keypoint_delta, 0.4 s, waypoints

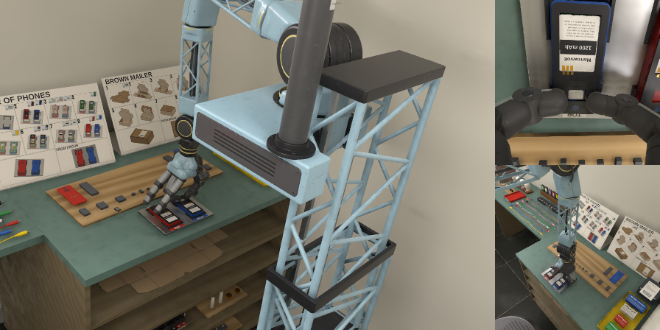R -90 990 1494, -4 100 -2, -72 -4 -69, 18, tips 0 -22 158, 30 124 158, 0 19 160, -30 124 157. Camera 1022, 7 49 87, 99 -13 0

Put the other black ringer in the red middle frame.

R500492500503500503497500497t500500500i500501499m500501500r500501499
